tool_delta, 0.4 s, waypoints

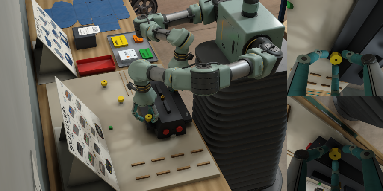R 112 1190 1548, -11 99 -3, 37 1 -93, 39, tips 0 -27 146, 24 15 147, -24 14 147. L -11 1191 1351, 10 99 3, 31 -6 95, 37, tips 0 26 146, 22 -14 146, -24 -14 146. Base. Camera 1291, -2 62 78, 100 2 0

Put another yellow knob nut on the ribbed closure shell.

R499500460496503463498t500500499i499499500m500499500 L535528476501502499501t500500501i500500500m500500500 B500500500
